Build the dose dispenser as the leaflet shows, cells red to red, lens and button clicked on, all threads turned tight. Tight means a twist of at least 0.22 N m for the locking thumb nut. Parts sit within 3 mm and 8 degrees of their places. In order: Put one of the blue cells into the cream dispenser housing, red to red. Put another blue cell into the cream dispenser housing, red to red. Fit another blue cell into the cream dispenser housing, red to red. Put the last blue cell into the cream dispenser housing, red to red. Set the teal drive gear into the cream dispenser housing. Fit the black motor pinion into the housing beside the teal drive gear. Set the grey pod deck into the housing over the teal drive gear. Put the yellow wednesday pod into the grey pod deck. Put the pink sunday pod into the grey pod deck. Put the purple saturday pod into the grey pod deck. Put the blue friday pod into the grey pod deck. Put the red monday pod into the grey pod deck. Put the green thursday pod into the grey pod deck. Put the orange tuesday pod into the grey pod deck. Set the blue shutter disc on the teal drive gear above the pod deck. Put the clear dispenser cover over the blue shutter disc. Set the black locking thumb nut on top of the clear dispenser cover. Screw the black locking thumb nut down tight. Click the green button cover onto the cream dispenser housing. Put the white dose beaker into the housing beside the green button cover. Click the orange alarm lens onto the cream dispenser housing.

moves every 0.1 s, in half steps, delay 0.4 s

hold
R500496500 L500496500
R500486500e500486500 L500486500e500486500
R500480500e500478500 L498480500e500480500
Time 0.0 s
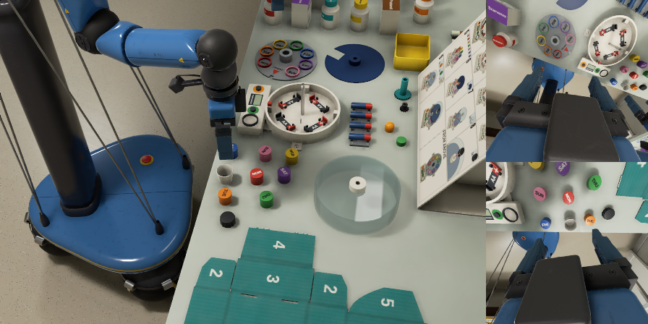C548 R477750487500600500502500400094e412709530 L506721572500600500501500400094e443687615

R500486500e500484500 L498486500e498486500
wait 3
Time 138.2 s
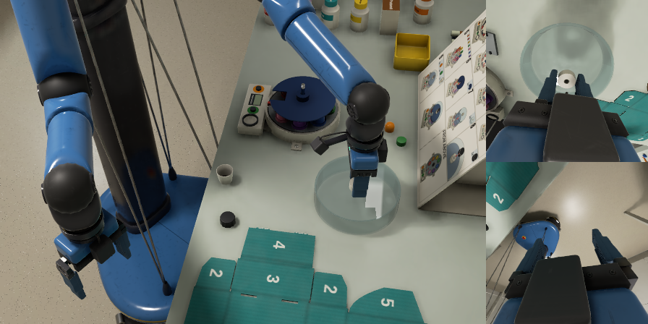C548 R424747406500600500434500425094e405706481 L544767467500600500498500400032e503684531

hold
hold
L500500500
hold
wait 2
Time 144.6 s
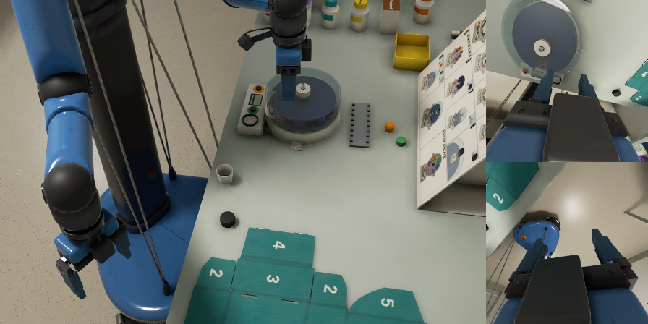C548 R424747406500600500434500425094e405706481 L508743511501600500494500400050e472709579

L445500406
L446500408
L446500408
L447504408
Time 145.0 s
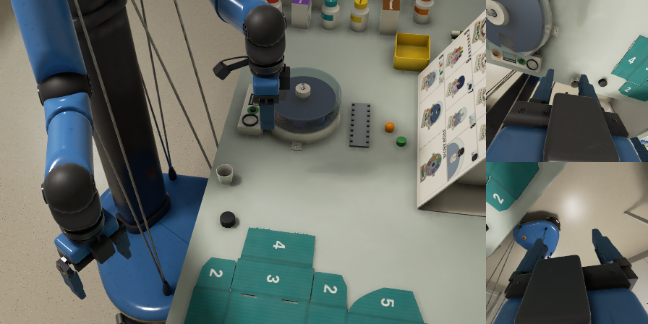C548 R424747406500600500434500425094e405706481 L496744490500600500496500400050e475707564

L450514409498498500500
L455540424
L466568444
L482584467498498500500
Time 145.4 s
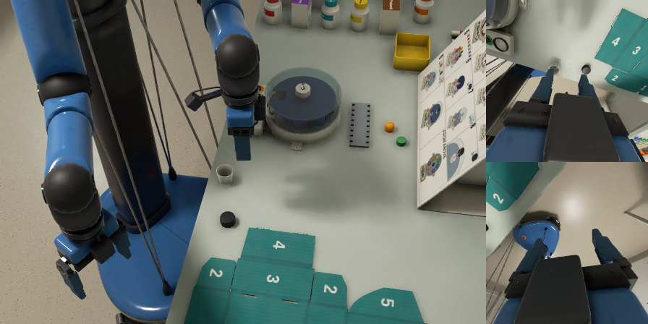C548 R424747406500600500434500425094e405706481 L484744470500600500496500400050e474701547

L495584487
L500572498
L500554502
L500530502
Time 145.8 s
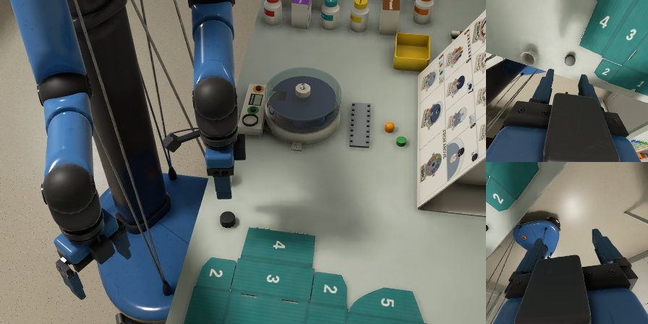C548 R424747406500600500434500425094e404706481 L476757457500600500498500400050e472696536

hold
hold
hold
L502522500
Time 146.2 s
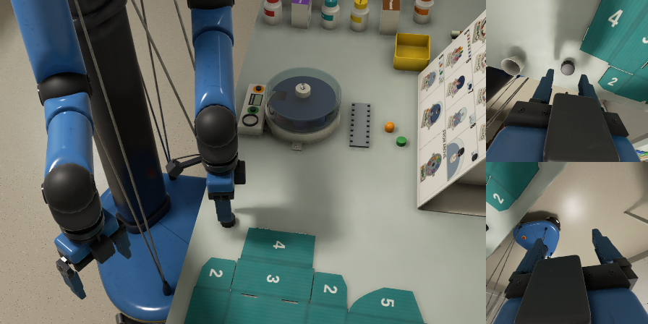C548 R424747406500600500434500425094e405706481 L476769456500600500498500400050e472695535

L503542497
L501544498
L500534498
L500520500
hold
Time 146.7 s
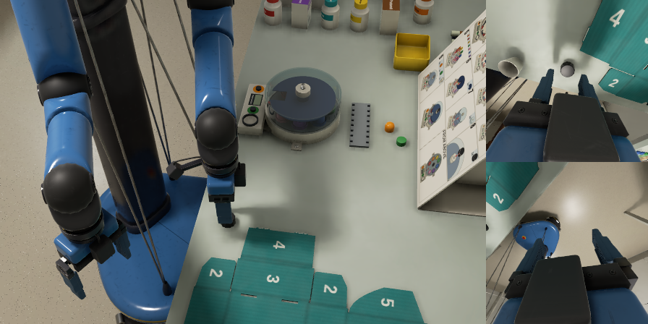C548 R424747406500600500434500425094e404706481 L476773456500600500498500400050e472694533

hold
L500498502500500500476
hold
hold
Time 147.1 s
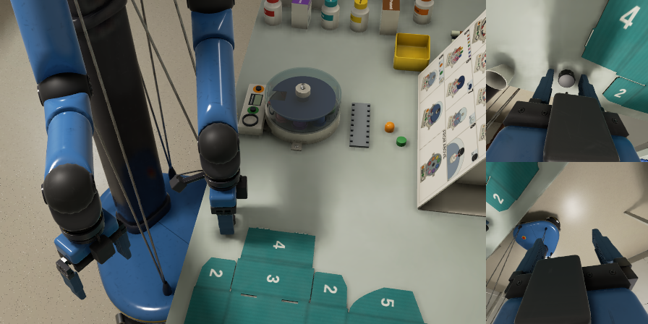C548 R424747406500600500434500425094e405706481 L476779456500600500498500400050e472692531

hold
hold
L500500500500500500493
hold
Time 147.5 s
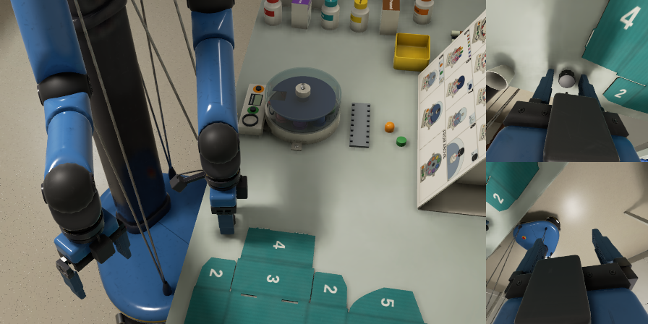C548 R424747406500600500434500425094e405706481 L476779456500600500498500400040e472692531

hold
L500472500
L500442500500496500500
L498420500500484500500
L501406504502470500500
L508404517502458500500
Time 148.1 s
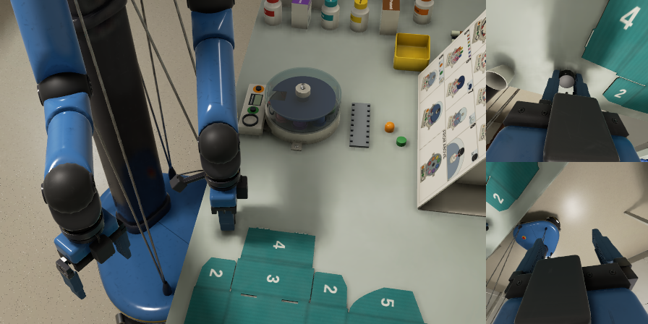C548 R424747406500600500434500425094e404706481 L476778456500600500498500400030e472693532

L518412533500450500500
L532440558500448502500
L545468580502448501500
L552488589502448500500
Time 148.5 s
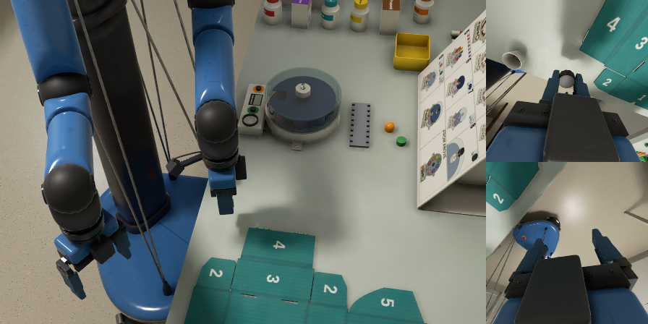C548 R424747406500600500434500425094e404706481 L477759457500600500514499401030e472696537

L552498590502446500500
L551500593502446500500
L550500591502448500500
L552502590500448500500
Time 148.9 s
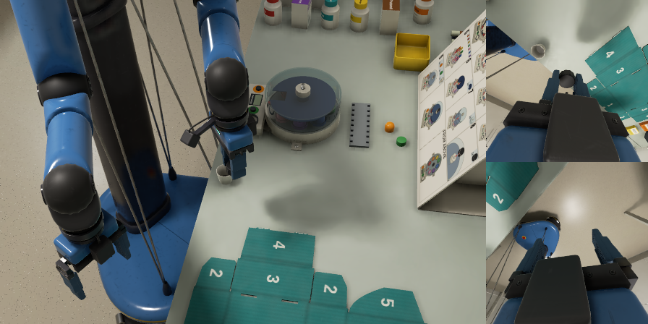C548 R424747406500600500434500425094e404706481 L484748470500600499551500414030e474703551

L552502590500448500500
L552500590502448500500
L552500590502448500500
L550500589502450500500
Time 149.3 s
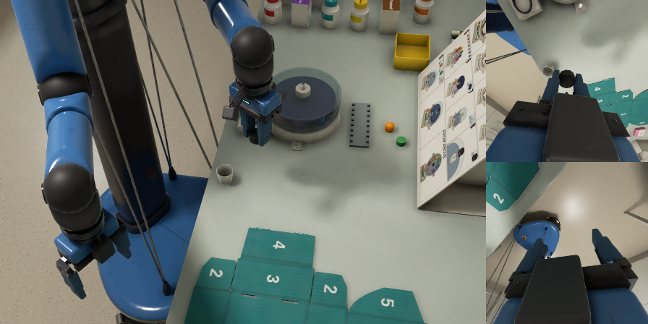C548 R424747406500600500434500425094e404706481 L496748490500600500581500442030e475707568

L550500589502450500500
L546502582501452498500
L542506572501458498500
L534510556502468500500
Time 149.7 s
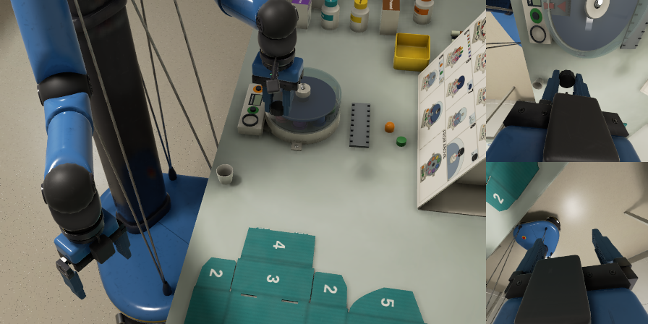C548 R424747406500600500434500425094e404706481 L507748511499600499598501478030e471709581

L523514538500478500500
L511510520500488500500
hold
L500500500
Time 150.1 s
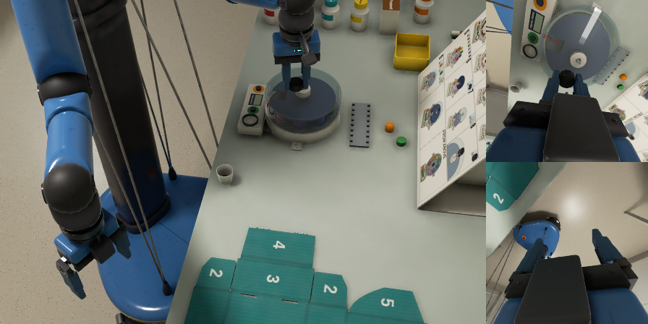C548 R424747406500600500434500425094e404706481 L517749528500600500599500513030e467709588

hold
hold
L502504500
L502508500
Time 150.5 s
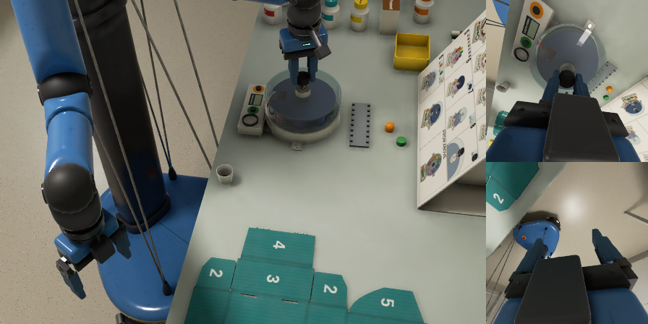C548 R424747406500600500434500425094e405706481 L519750532500600500598501520030e465709588

L500510500
L500510500
L500508500
L500508500
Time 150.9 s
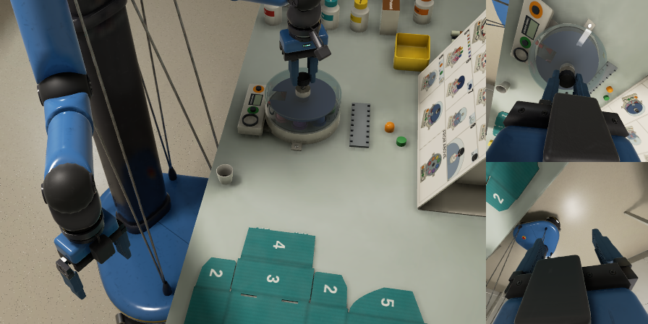C548 R424747406500600500434500425094e405706481 L519751532499600500598501520030e465709588

L500508500
hold
L498502500
hold
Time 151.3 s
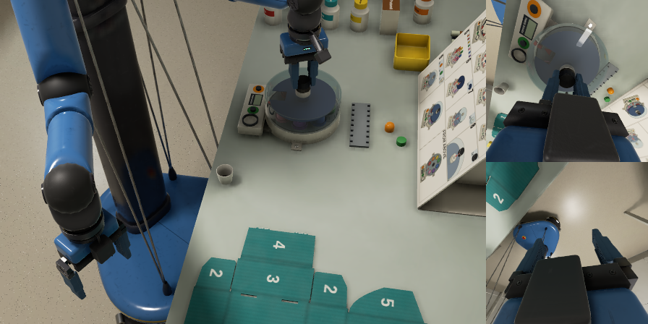C548 R424747406500600500434500425094e405706481 L519754531500600500598500520030e465709589

hold
L498502500500544500500
L498502500500586500500
L498502500500600500500
L498502500500602500500
L498502500500602500500
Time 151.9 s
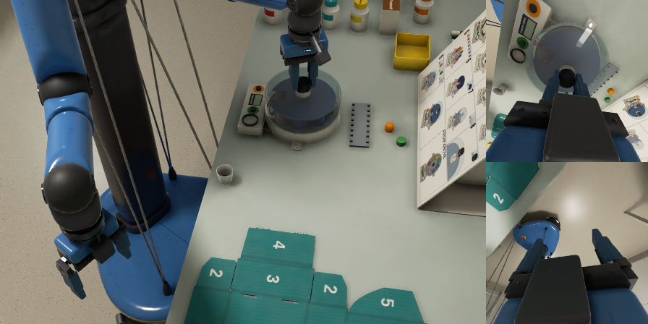C548 R424747406500600500434500425094e405706481 L519754531500600500599500515030e465709589

L498502500500602500500
L498502500500602500500
L498502500500602500500
L498502500500602500500
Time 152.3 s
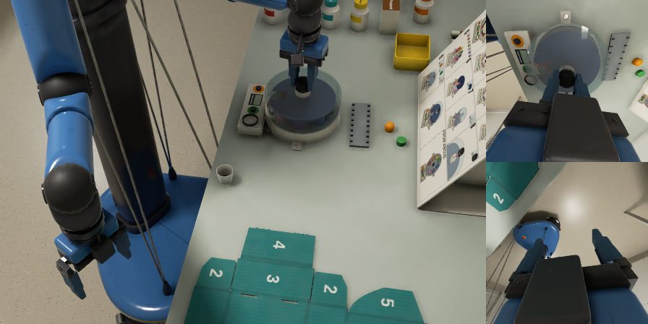C548 R424747406500600500434500425094e405706481 L519754531500600500582500443030e465709589

L498502500500602500500
L499502502500602500500
L499502502500602500500
L499502502500602500500
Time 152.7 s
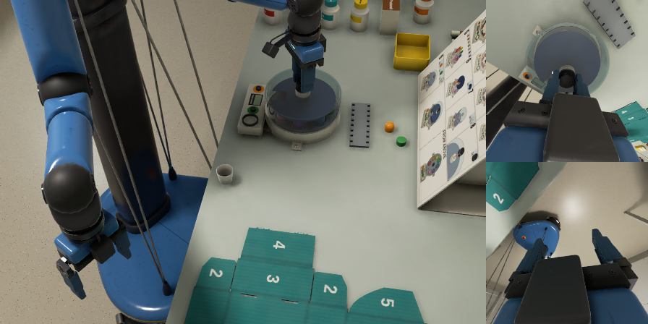C548 R424747406500600500434500425094e405706481 L519754531500600500519500402030e465709589

L499502502500602500500
L499502502500602500500
L499502502500602500500
L499502502500602500500
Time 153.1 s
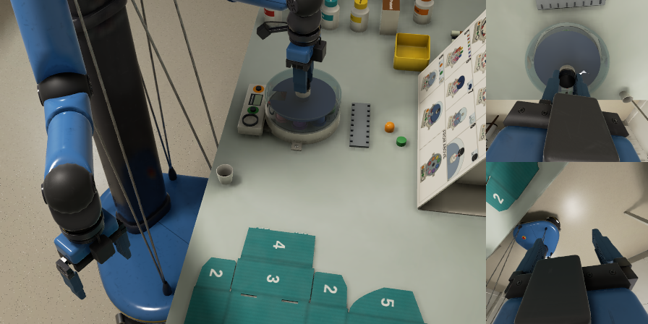C548 R424747406500600500434500425094e404706481 L519754531500600500445500416030e465709589

L499502502500600500500
L499502502500600500500
L499502502500602500500
L499502502500602500500
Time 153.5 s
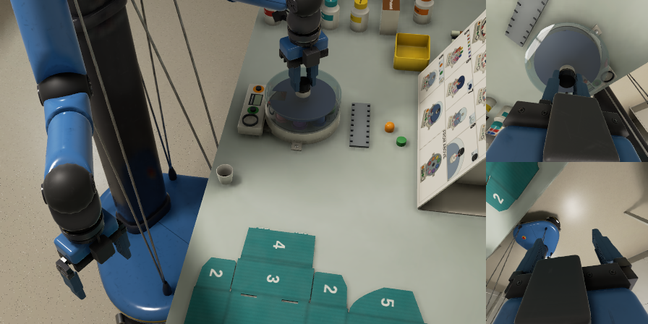C548 R424747406500600500434500425094e404706481 L519754531500600500402500479030e465709589

L499502502500602500500
L499502502502602500500
L499502502502602500500
L499502502500602500500
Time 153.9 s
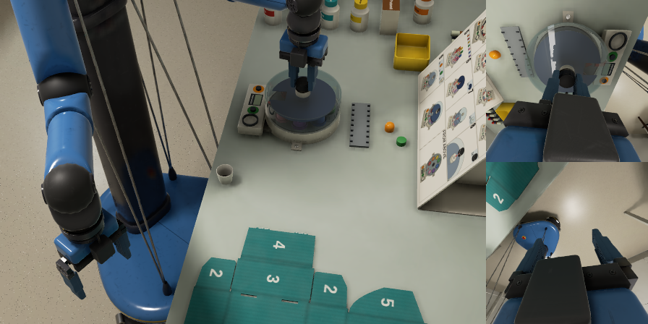C548 R424747406500600500434500425094e405706481 L519754531500600500415500553030e465709589

L499502502500602500500
L499502502502602500500
L499502502500596500500
L499502502500558500500
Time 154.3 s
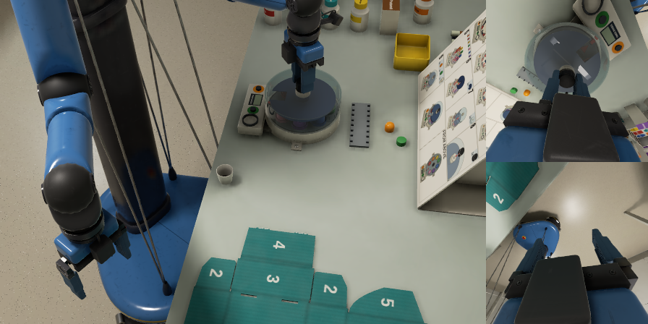C548 R424747406500600500434500425094e405706481 L519754531500600500477500597030e465709589

L499502502502520500500
hold
hold
L499502502500500500510
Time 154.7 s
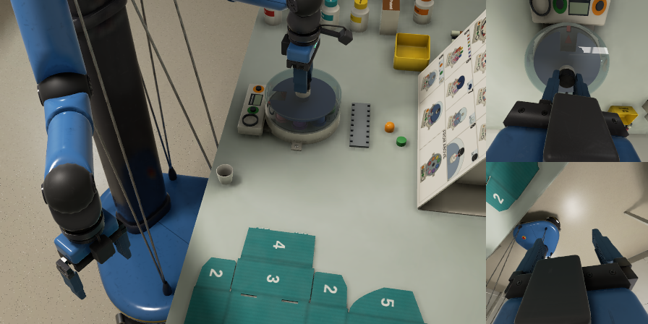C548 R424747406500600500434500425094e405706481 L519754531500600499546500589030e465709589

L499502502500500500509
hold
hold
hold
L500500500
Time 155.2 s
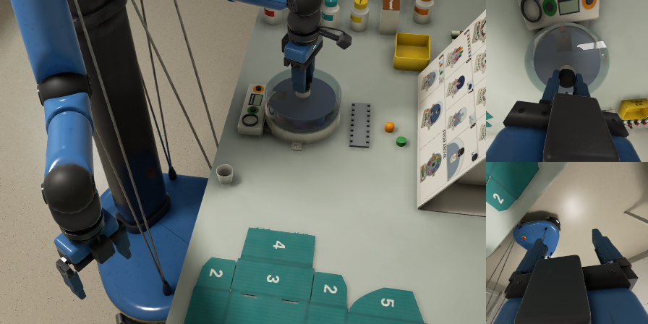C548 R424747406500600500434500425094e405706481 L519754531500600499549501587030e465709589

L500500500502492500500
L500500500500454500500
L500500500500416500500
L500498500500398500500
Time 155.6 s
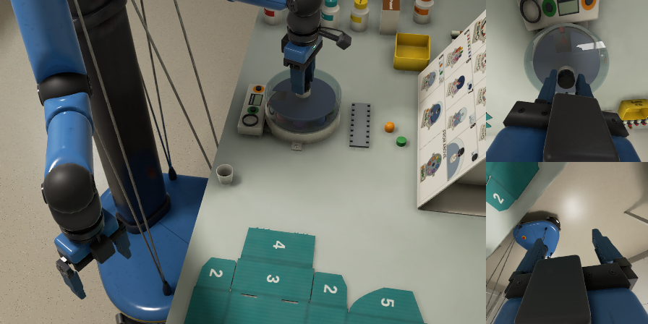C548 R424747406500600500434500425094e405706481 L519755532500600500549500587039e465709589

L500498500500396500500
L500500500500396500500
L500500500500394500500
L500500500500394500500
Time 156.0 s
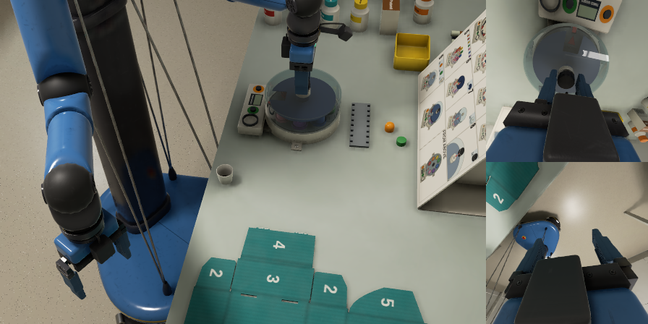C548 R424747406500600500434500425094e405706481 L519755532500600500497500600039e465709589

L500500500500396500500
L500500500500396500500
L500500500500394500500
L500498500500394500500
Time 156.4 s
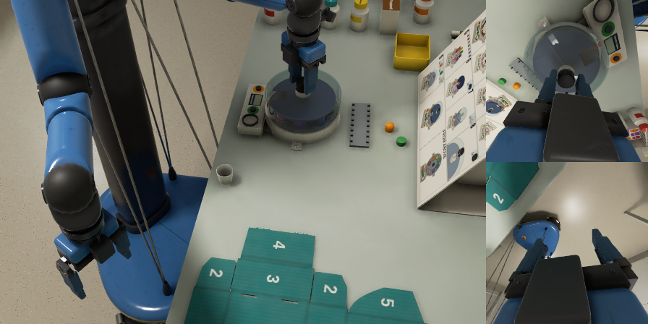C548 R424747406500600500434500425094e405706481 L519755532500600500425500566039e465709589

L500498500500394500500
L500500500500396500500
L500500500500396500500
L500500500500394500500
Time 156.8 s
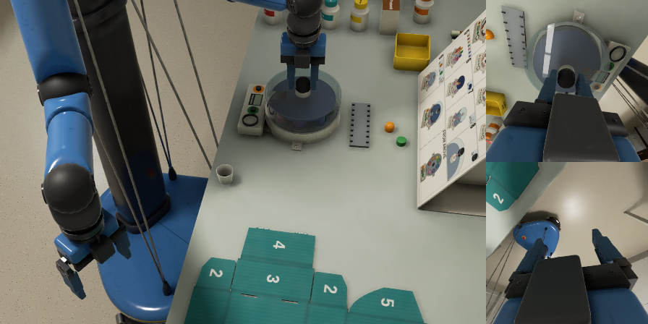C548 R424747406500600500434500425094e405706481 L519755532500600500400500492039e465709589

L500500500500394500500
L500500500500396500500
L500498500500396500500
L500498500500394500500
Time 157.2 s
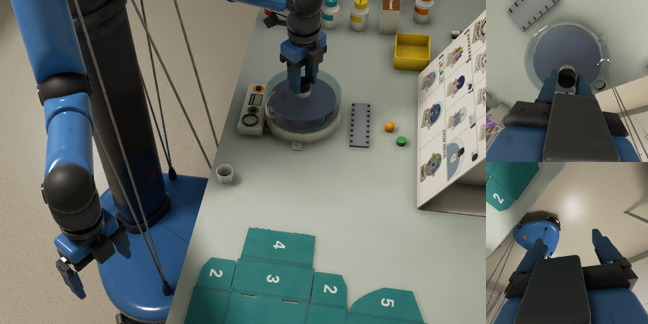C548 R424747406500600500434500425094e405706481 L519755532500600500437500422039e465709589

L500500500500394498500
L500500500500394498500
L500500500498396500500
L500500500498394500500
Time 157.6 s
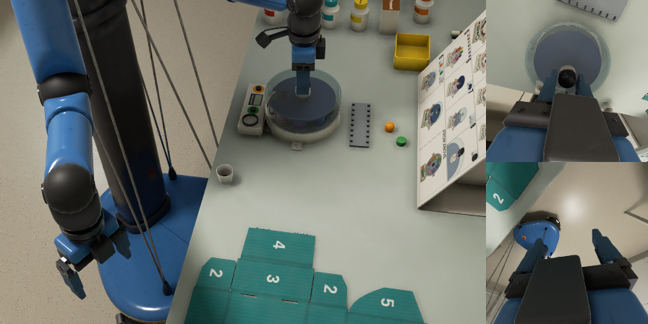C548 R424747406500600500434500425094e405706481 L519755531500600501513501401039e465709589

L499500502500394500500
L499500502500396500500
L500500500500396500500
L500498500500394500500
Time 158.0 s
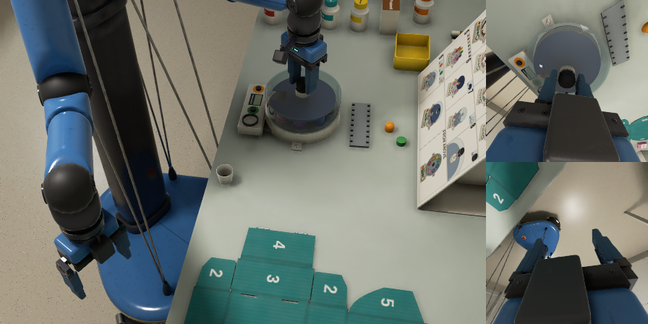C548 R424747406500600500434500425094e405706481 L519755531500600500581500442039e465709589

L500498500500402500500
L500500500500440500500
L500500500500480500500
hold
